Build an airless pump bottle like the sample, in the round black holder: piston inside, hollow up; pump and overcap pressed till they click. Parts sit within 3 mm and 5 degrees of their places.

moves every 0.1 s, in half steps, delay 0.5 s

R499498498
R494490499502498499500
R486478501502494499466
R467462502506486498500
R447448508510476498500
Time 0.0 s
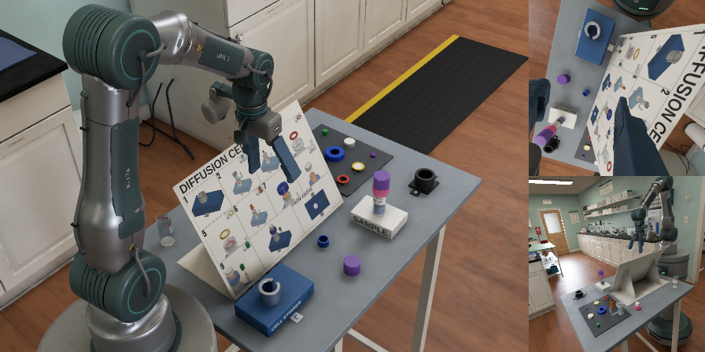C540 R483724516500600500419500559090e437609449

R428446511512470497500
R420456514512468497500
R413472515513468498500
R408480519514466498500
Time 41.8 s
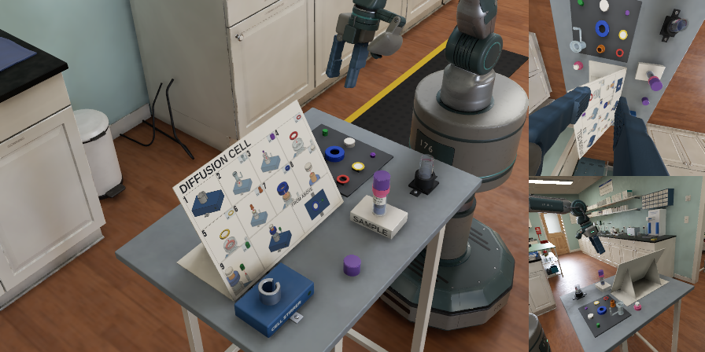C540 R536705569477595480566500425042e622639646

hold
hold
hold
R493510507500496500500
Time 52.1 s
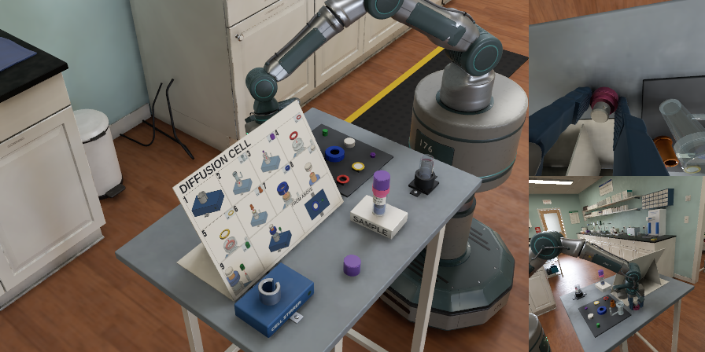C540 R491786591509597480591500543040e563677633

R511426505500502500500
R520402509
R534390516500504500500
R547394522500504500500
R564404527500506500500
R577416528501508498500
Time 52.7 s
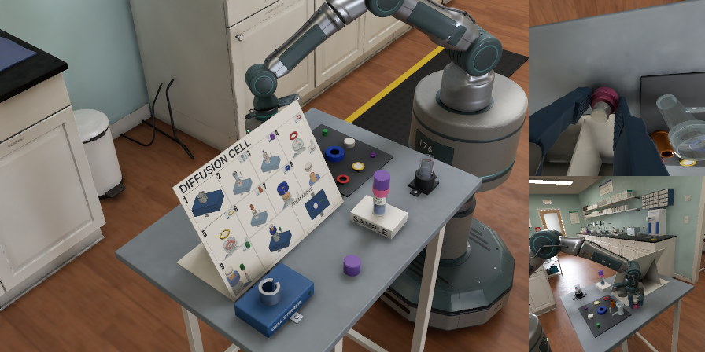C540 R491781591510597480591500542040e564676634

R593432527501512498500
R602446521501514498500
R612462511501516498500
R615476499501516498500
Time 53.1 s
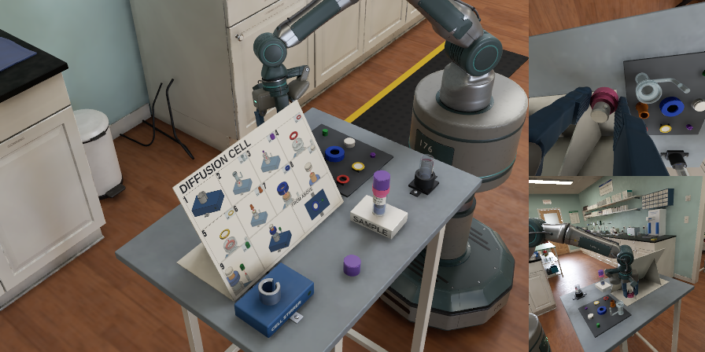C540 R498760595508597479592501540040e575663638

R618492485501518498500
R617504476501522498500
R614512467500524498500
R610516461500524500500
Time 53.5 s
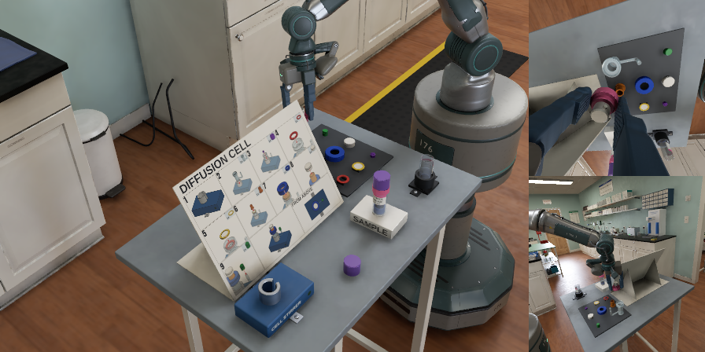C540 R517747600506597478595501531040e593649644

R606518456500524500500
R604518454500526500500
R602518449498530498500
R601516444498532498500
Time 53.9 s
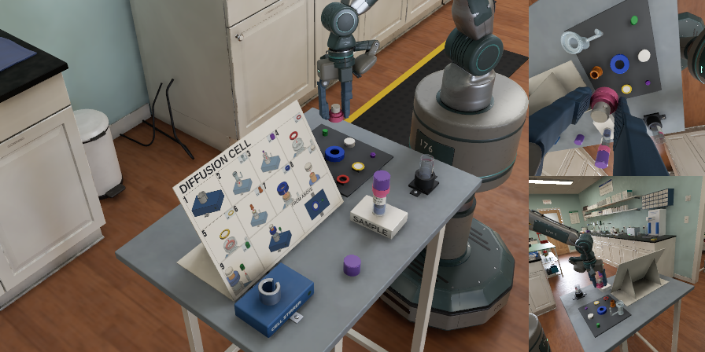C540 R541747596503597478599501517040e612641648

R602514443498532498500
R601512442498532500500
R599512443498534498500
R593510446498534498500
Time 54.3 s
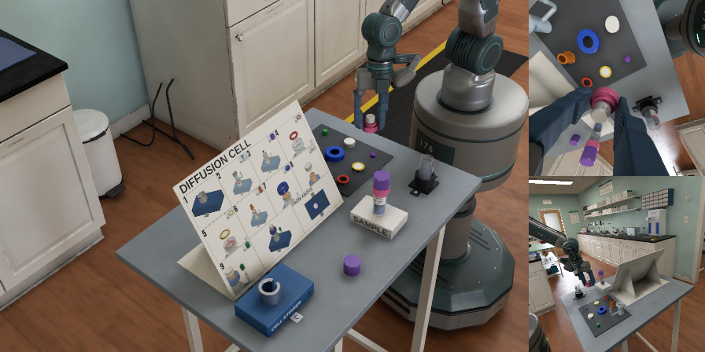C540 R562751587498598479600502498040e625638651

R570510462499528498500
R545510478499518498500
R522506491
R510502498499504498500
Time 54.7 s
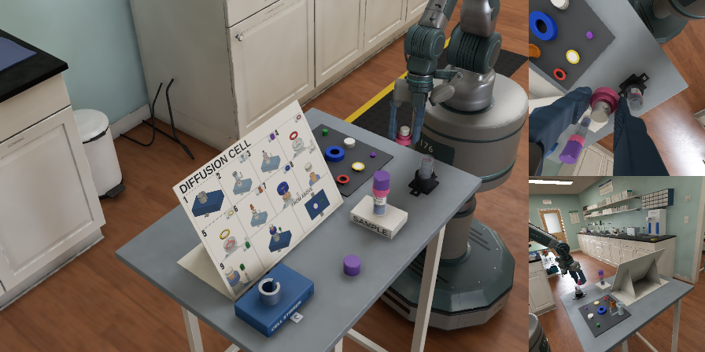C540 R582754575492598479597502475040e632637652

hold
hold
hold
hold
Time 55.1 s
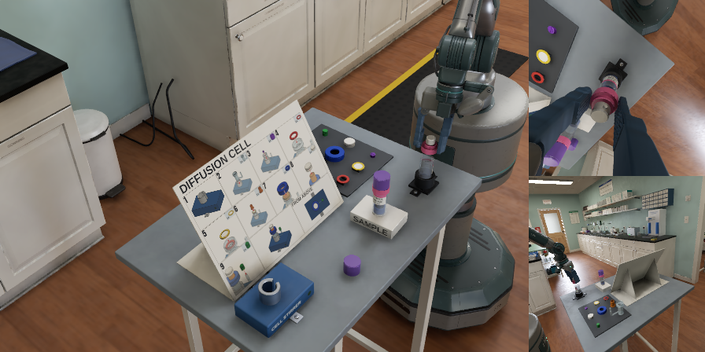C540 R595757567489597481591502459040e634637649

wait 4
R500498504
hold
hold
hold
R494508501
R489520500
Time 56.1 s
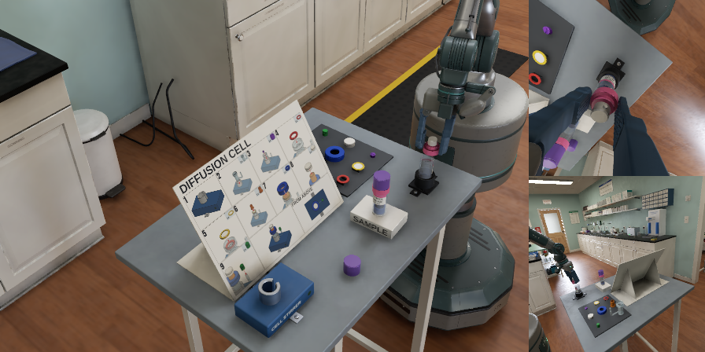C540 R596757567490598481591501458040e634637649

R489528500
R494524501498500501500
R499522503
R502520504
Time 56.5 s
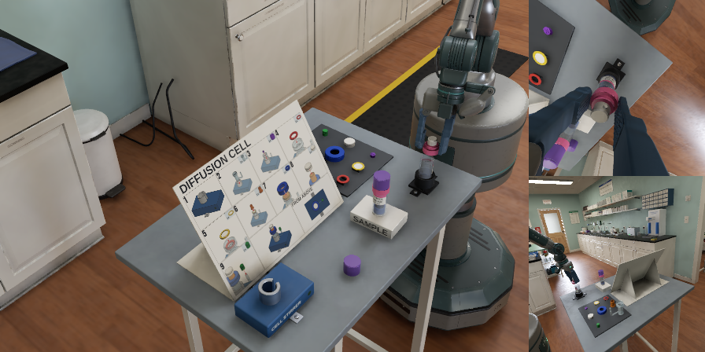C540 R596757567490598481591501458040e634637649

R502516504
hold
hold
R502498504
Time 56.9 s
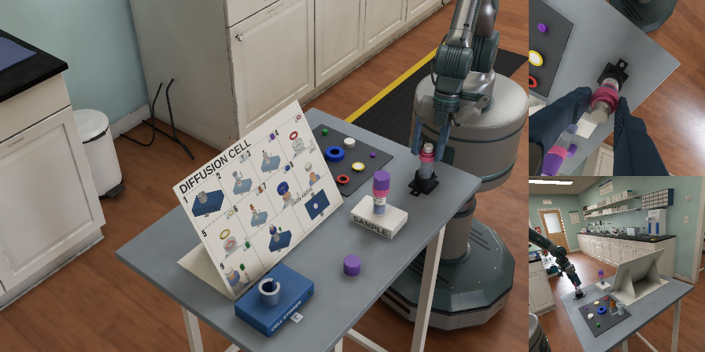C540 R594763567490597480591501458040e632638645

hold
R501504502
R501510502
R502514504
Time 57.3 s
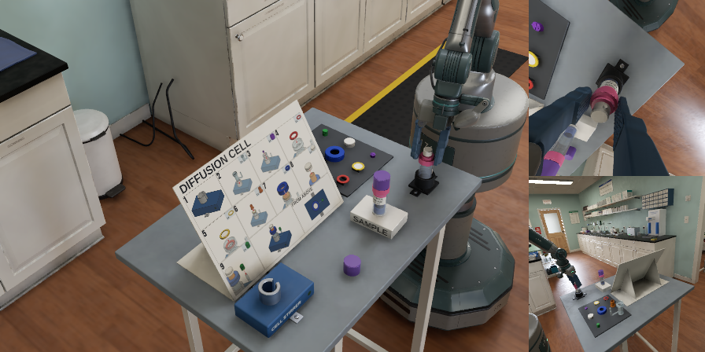C540 R594765567490597480591501458040e631638643

R502518504
R501518502
R500516504
R500508504
R500500504
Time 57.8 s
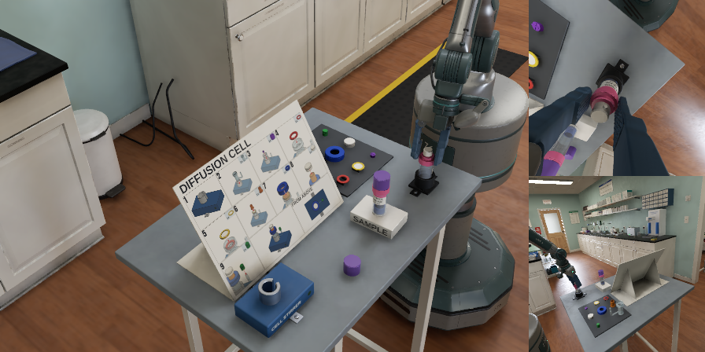C540 R594765567489597480591501458040e631638643

R499492503
R501488502
R502488504
R502492504
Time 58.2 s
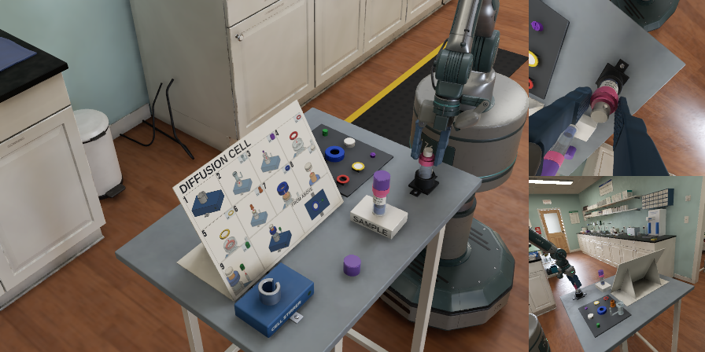C540 R594766567489597480591502458040e631638642

hold
hold
hold
R501502502
